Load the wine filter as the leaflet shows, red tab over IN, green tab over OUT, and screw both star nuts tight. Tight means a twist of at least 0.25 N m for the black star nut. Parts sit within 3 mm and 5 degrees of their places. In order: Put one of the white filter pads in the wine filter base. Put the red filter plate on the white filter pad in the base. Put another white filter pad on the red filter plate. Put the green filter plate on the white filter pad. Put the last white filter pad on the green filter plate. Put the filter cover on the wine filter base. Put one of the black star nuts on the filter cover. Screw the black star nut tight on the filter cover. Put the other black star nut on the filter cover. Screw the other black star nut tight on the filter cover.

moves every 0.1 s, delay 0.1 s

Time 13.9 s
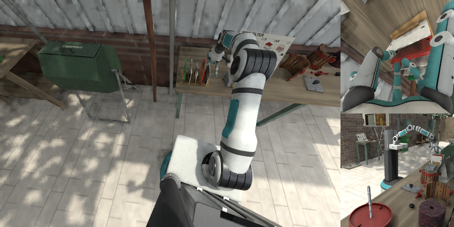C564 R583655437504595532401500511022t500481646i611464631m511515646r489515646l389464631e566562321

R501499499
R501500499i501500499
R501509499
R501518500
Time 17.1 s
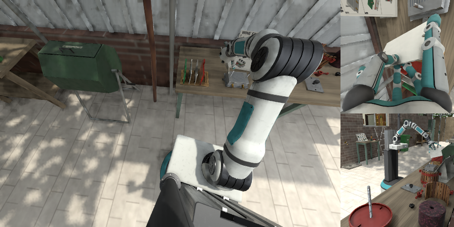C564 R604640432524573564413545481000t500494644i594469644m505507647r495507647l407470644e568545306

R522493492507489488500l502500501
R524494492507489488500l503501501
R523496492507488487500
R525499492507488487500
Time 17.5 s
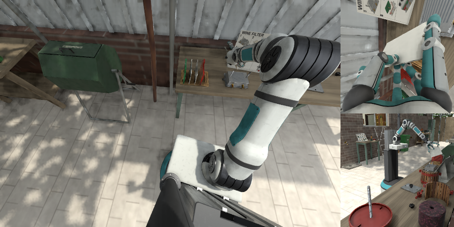C564 R613637430524562575427562472000t500494644i594469644m505507647r495507647l410471645e571542302

R526501492507488488500
R526505491507487488500
R526508491507487489500
R527512491507487489500
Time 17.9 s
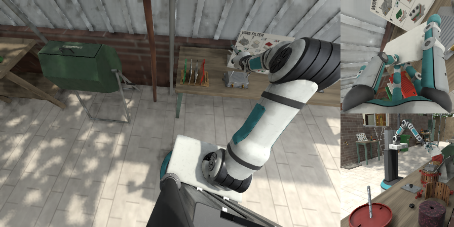C564 R625639427518549585447578466000t500494644i594469644m505507647r495507647l411471645e580544301

R528514491507487489500
R529518491508487489500
R529522491508487490500
R529524491509487491500
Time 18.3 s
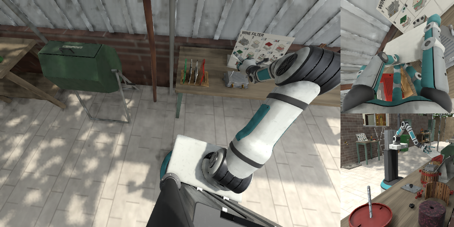C564 R635645424509539592465588467000t500494644i594469644m505507647r495507647l411471645e588550303

R528524491509486491500
R527524491510487491500
R526523492510487491500
R523525493511488491500t500526479m480475474r520474474
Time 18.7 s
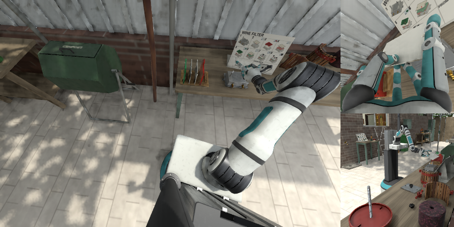C564 R646655421495526596483595474000t500494644i594469644m505507647r495507647l411471645e602563306

R519526494511488491500
R511527495509490493500
R506523497507492495500
R501514498504495497500
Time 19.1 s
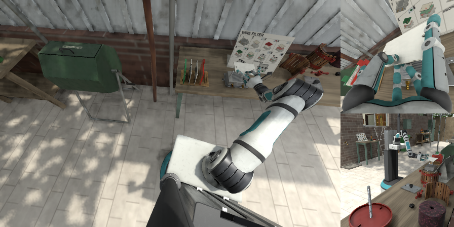C564 R652667419481514597498599485000t500494644i594469644m505507647r495507647l411471645e613582308

hold
hold
hold
R500499500
hold
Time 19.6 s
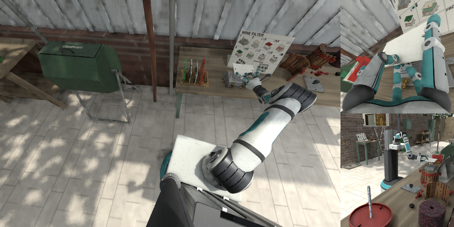C564 R653669419478512597500599488000t500494644i594469644m505507647r495507647l411471645e615588308

R499501501498500499500
R498506502496500498500
R498508503495500498500
R499509501494500499500
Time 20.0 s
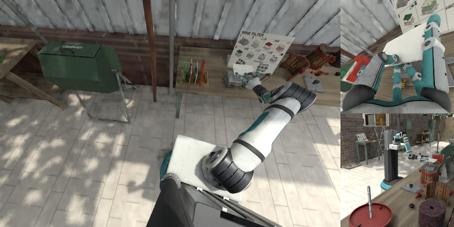C564 R653670420478515596502599485000t500494644i594469644m505507647r495507647l411471645e615588309

R500507500495501500500
R500507499495501500500
R499505499496500500500
hold
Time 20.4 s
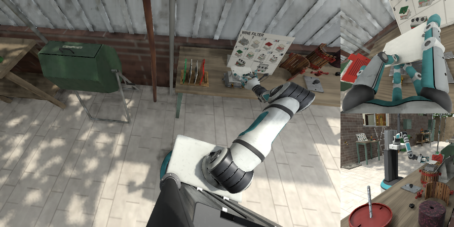C564 R653675420479523595502597477000t500494644i594469644m505507647r495507647l411471645e615588309

hold
hold
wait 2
R498499500
hold
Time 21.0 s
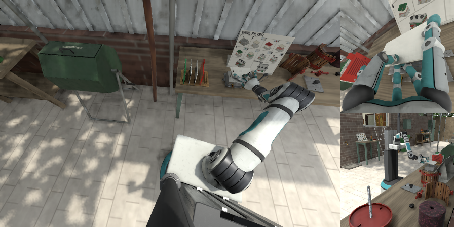C564 R652675420479525595502597475000t500494644i594469644m505507647r495507647l411471645e615588309

hold
hold
R499506500497500501500
R499513500494500501500
R499516501493500501500
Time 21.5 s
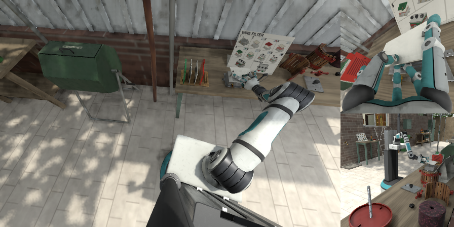C564 R652676420479526594502596474000t500494644i594469644m505507647r495507647l411471645e614588310

R499514501494500500500t500520485i504499497m483480481r517480481
R499508500496501500500t500507496i502500499m494493495r506493495
R499501499t500499500i501500500m501500500r499500500
R499498497
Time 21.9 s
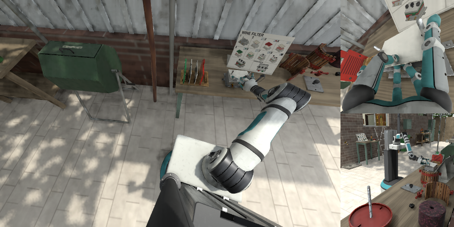C564 R652683420479534592501594466001t500494644i594469644m506507647r495507647l411471645e614590310

R499498495t500499500m500500499r500500499
R498500492t500499500m500500499r500500499
R498501489t500497500i503499498m501502499r498502499l496499498
R499504489t500493500i508497495m502504499r497504499l489497494
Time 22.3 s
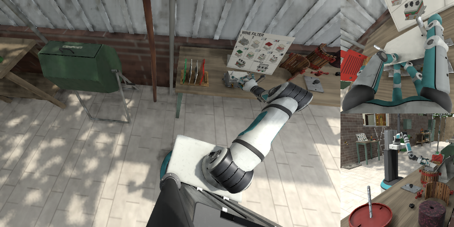C564 R652683418479534592501594465006t500490645i595469643m508509648r493509648l411471645e615588309

R499506490t500492501i509497493l484495491
R499506491t500495502i508498494l485495490
R498503489t500499501i510497492l487496491
R497500484i511497491r500501500l492497493
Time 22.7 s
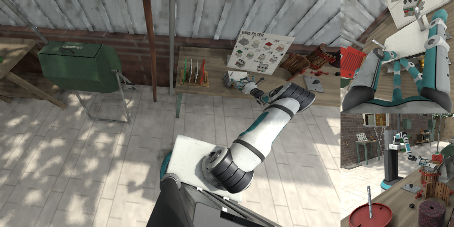C564 R651685415479534592501594465016t500483646i601467639m509513647r490512647l397467637e615588309

R497496481t500501500i508497493l494498495
R498496487
R499498495i504499496l498499498
Ri504499496
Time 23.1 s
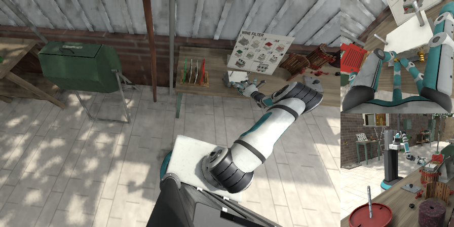C564 R650685409479534592501594465016t500484646i608465634m509513647r490513647l388464630e616585307

hold
R500498499t500498500i502499498m501502500r499501500
R499493499498503501500t500495500m503504500r497504500
R499486498496506503500t500494500i505498496m503505500r497505500
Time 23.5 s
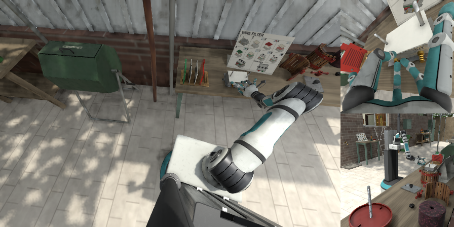C564 R651685408480534592500594465018t500483646i608465634m510514647r490513647l387463629e616585306

R498478498494510504500
R496474499493513505500i504499496
R490471502492515506500m501501500
R484472505491515506500i501500499
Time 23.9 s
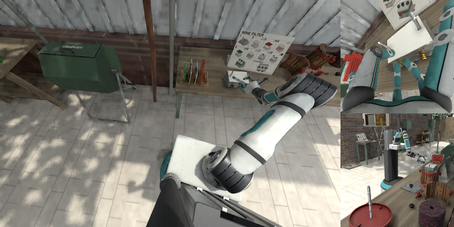C564 R649674408494543590485589457028t500478646i612464630m512518647r487518647l387463629e608569305

R475474510491515506500
R468475514492515507500
R464476517492515508500
R463476518493515508500
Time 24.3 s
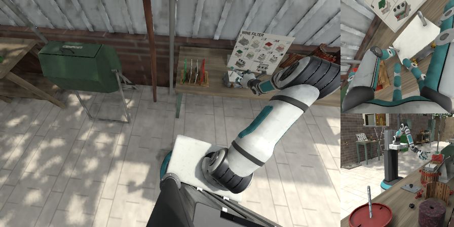C564 R640665413507552585468582452028t500478646i612464629m513518647r487518647l387463629e597558305

R462477518494515508500
R463478518494515509500
R464480519494515510500
R465481519495515510500
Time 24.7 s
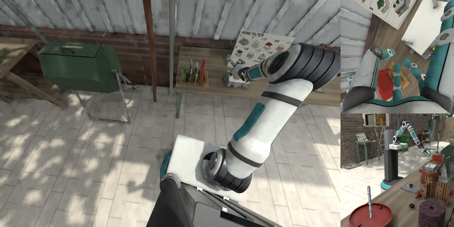C564 R622656422518563576445570455028t500478646i612464629m513518647r487518647l387463629e580548305

R465484518496514510500
R466486517496514510500
R467489517496514511500
R468491517496514511500
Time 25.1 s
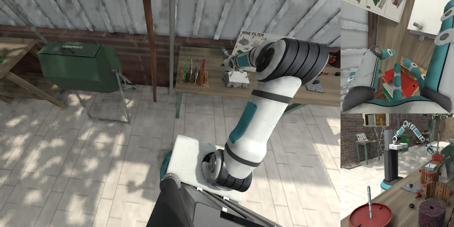C564 R610650429523569568428560464028t500478646i612464629m513518647r487518647l387463629e573546307

R469493517496513512500
R469494517496513512500
R470496517496513513500
R471498517496512513500
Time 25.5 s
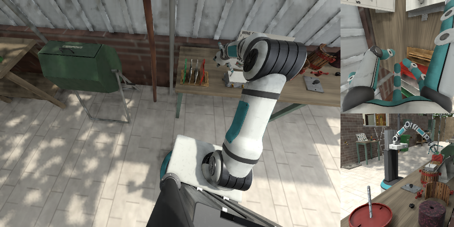C564 R595648437523578558411541479028t500478646i612464629m513518647r487518647l387463629e566550312

R472499516496512513500
R472499516496512513500
R472499517495511513500
R473500516495511514500
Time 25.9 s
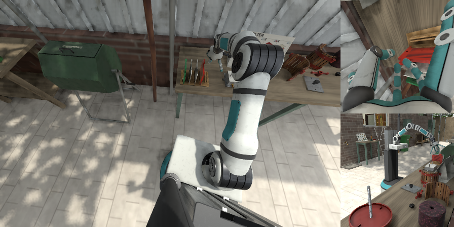C564 R584649443517585550404525491028t500478646i612464629m513518647r487518647l387463629e563555317

R475503515495511514500
R479506513495511513500
R485512509495509511500
R492516504496506508500
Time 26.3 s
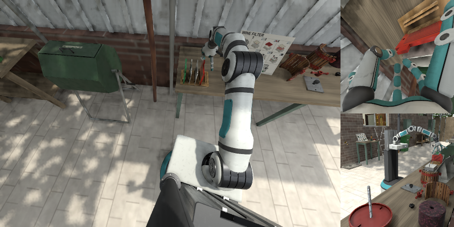C564 R573651450508591541400506506028t500478646i612464629m513518647r487518647l387463629e561566325

R498511500498503505500
hold
hold
hold
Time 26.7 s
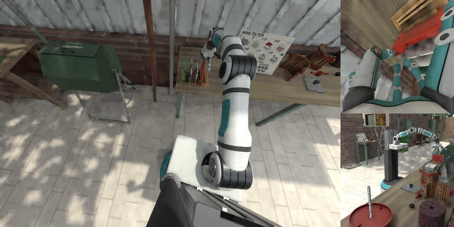C564 R572655450504592538401500510028t500478646i612464629m513518647r487518647l387463629e561572328

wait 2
R502499499
hold
R502499499
hold
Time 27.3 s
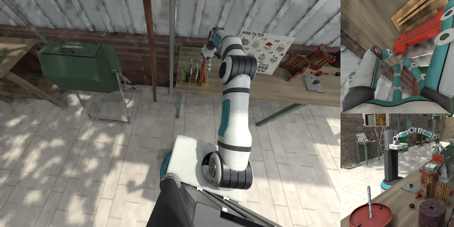C564 R572655450504592538401500510028t500478646i612464629m513518647r487518647l387463629e562572328

hold
hold
R501508499500501500500
R501517499t500501500m499498500r501498500
R500520499t500505500m497496500r503496500
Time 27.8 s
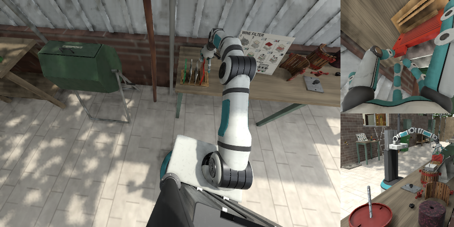C564 R572659451504593538401500511028t500478646i612464629m513518647r487518647l387463629e562574329

R500516499m497496500r503496500
R500509498t500505500m497495500r503496500
R501503498t500505500m497495500r503495500
Rt500505500m497495500r503495500
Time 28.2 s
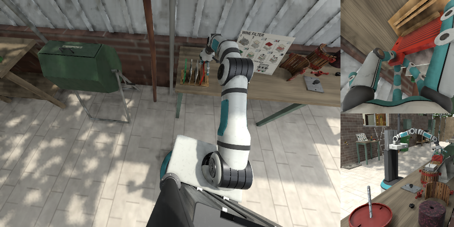C564 R572664451504592538401500511018t500483646i612464629m510514647r490514647l387463629e562576329

Rt500505500m496495500r503495500
Rt500500499m499499499r504495499
Rt500512493i498501502m493490493r507490493l502501502
Rt500524482i495502505m487481484r513482484l506502505
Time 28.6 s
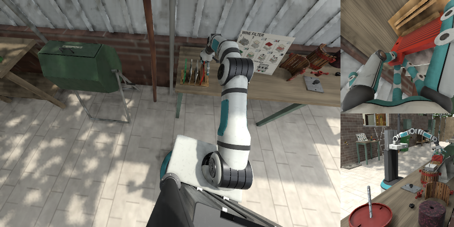C564 R572664451504592538401500511011t500485647i612464629m508511647r493510648l387463629e562576329

Rt500533474i494502505m483476478r517477477
R500496499i494502505l506502505
R500486499t500530476i494502505r515477480l506502505
R501473498501500500500i494502505l506502505
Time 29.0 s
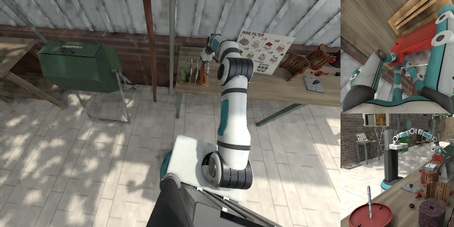C564 R572663450504593538401500511007t500488645i606466635m506509646r494509646l394465634e562576329

R503458497503499499500i494502504m485477479l506502504
R505451495504497497500i494502504l506502504
R511460492506494492500i495501503r514477479l506502504
R517475489507490489500i494502504l507502504
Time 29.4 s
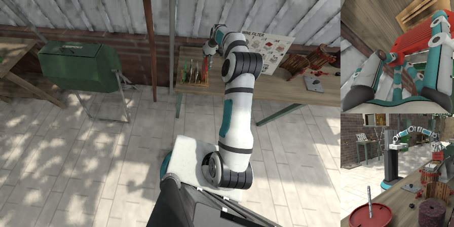C564 R574647450506590542400503508007t500488645i599468640m506509646r494509646l401468640e561567325

R520484487507488487500m486476480l507502504
R520486487507488487500
R519487487508489487500r514477480l505502502
R519486488508489487500
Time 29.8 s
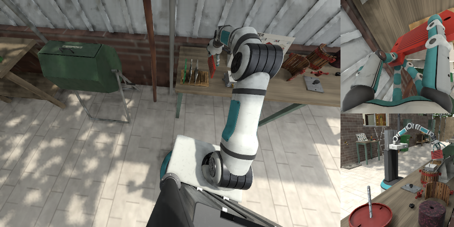C564 R582640445514583554403521492007t500488645i594470643m506509646r494509646l408470644e562555317

R519486488508488487500
R520486487507488487500
R521488487507488487500
R520489487508488487500
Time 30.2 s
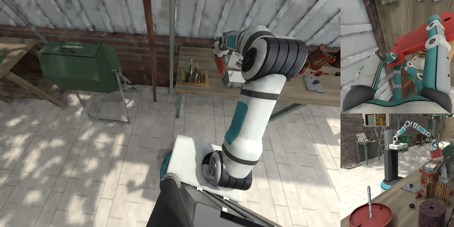C564 R590635441519573566411541480007t500488645i594470644m506509646r494509646l411471645e564547309

R521491487508488486500
R521492487508488486500
R522494487507488487500
R522497487507489487500m488475480r513477480
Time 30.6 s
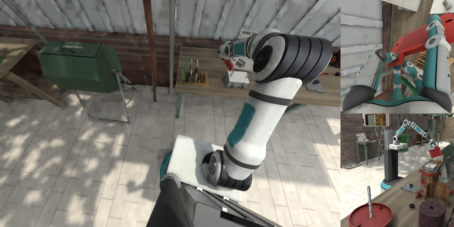C564 R600631436519560578428563470007t500488645i594470644m506509646r494509646l411471645e567541302

R524499487507489487500
R525502486507488486500
R525505485508488486500
R525508485508488487500
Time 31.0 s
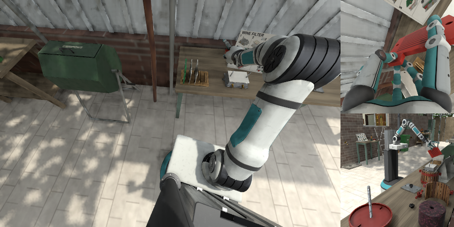C564 R609632431515547587448578466007t500488646i594470644m505509645r493508645l411471645e573541300

R526512485508488487500
R527515485508488487500
R528520484508488487500t500531475m490475480r514477480
R529524484509488488500
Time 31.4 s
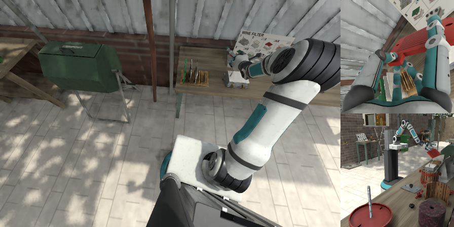C564 R619637426508537593467589468007t500488646i594470644m505509645r493508645l411471645e579544301

R530526484510488488500
R529527484511488489500
R528527484512488489500m491474480
R527527485513489490500
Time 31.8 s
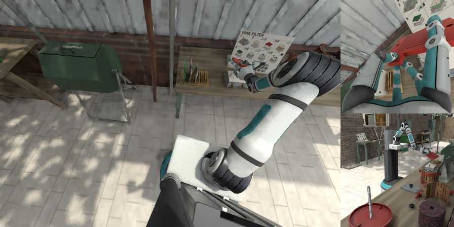C564 R632650419494521598491597479007t500487646i594470644m505510645r493508645l411471645e597558306

R524528487514490490500
R519530489513490490500
R512529492511492492500m492473481
R506524495509494495500
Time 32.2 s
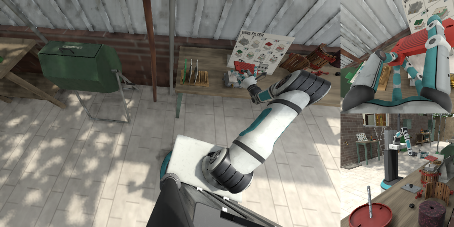C564 R639661415483507598505600494007t500487646i594470644m505509645r493508645l411471645e608573308

R501514498506496497500
hold
hold
hold
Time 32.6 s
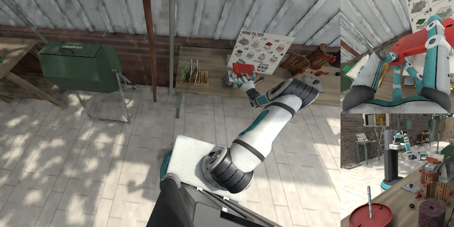C564 R640666414478501598508600501007t500487646i594470644m505509645r493508645l411471645e612583309

Rt499531475m493473481
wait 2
R498499499
hold
R499498500t499531475m494472481r514478481
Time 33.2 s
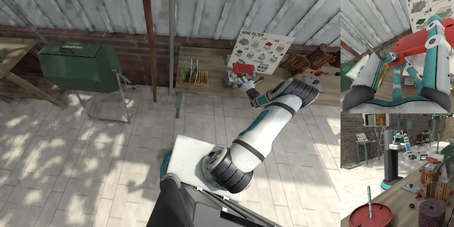C564 R640666414478501598508600501007t500487646i594470644m505509645r493508645l411471645e612583309

hold
hold
R501505500500498499500
R502511501499496498500
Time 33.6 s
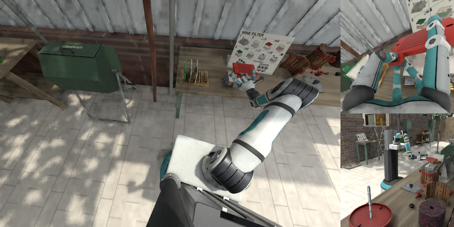C564 R640666414478501598508600501007t500487646i594470644m505509645r493508645l411471645e612583309

R502514500498497499500t499531474m495472481
R501512500t499531474
R499511499499500500500t499531474
R499510499t499531474
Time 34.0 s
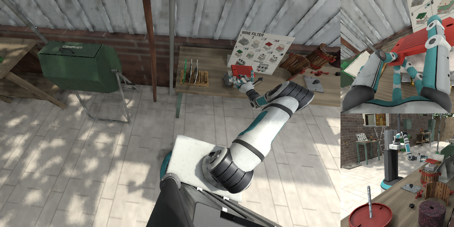C564 R640672415475503597509600499007t500487646i594470644m505509645r493508645l411471645e614588310

R499506499t499531474m496472481
Rt499531474
Rt498531474r513479482
Rt498531474
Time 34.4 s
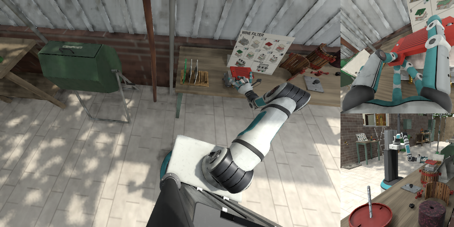C564 R640675415475504597509600498007t500487646i594470644m506509645r493508645l411471645e614590310

R500500499t498531474
R500506499500500500500t498531474
R499512499t498531474m497472481
R499516499500500501500t498531474
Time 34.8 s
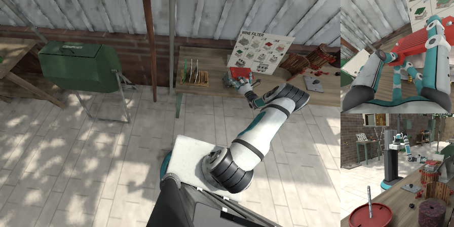C564 R640677415475505597508600497007t500487646i594470644m506509645r493508645l411471645e614591311

R499516499t498531474
R500514499500500502500t498531474r512479482
R500512499500501503500t498531474
R499511499499501504500t498531474
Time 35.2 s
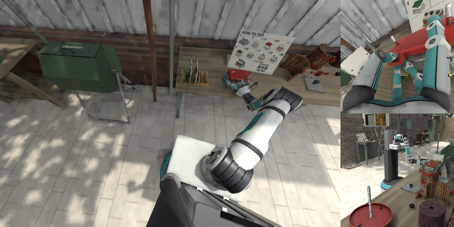C564 R640684415474505597505600497007t500487646i594470644m506509645r493508645l411471645e615597311

R499508500499500505500t499525482m495478486r509483488
R500504499499500504500t500509495m498492496r503494496
R500501498t500499500m499500500r499499500
R500498497t500499500m499501499r499499499
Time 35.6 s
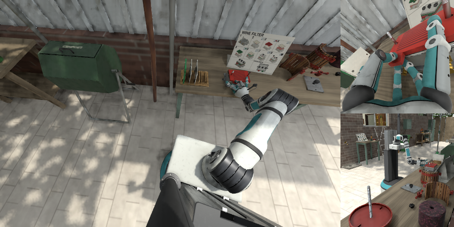C564 R640687415475504597499600495008t500487646i594470644m507510646r494510646l411471645e615601312

R500499497t500499500r499499499
R501499496m500500499r499499499
R501499494t500497499i501500499m502502499r498501499l498499499
R502498489t500495499i507498495m504504500r496504499l491497496
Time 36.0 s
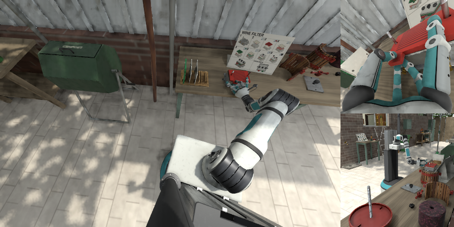C564 R641688414475505597500600495012t500485646i594470644m507511646r492511646l411471645e616601311

R503498484t500494500i511496493m505505501r495505500l487496493
R505499479t500497501i513495491m503504501r495505500l487496492
R506499477i511496491r497504501l488496491
R503499484i506498495r500501501l489496491
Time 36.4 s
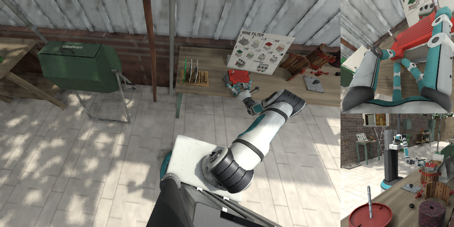C564 R643687407475505597500600495025t500479646i606466636m511516646r487516646l398467638e618599309

Ri504499497l492497493
Rl494498496
Ri504499496r501499500
R500498499t500501500i504498496m500499500r501499500
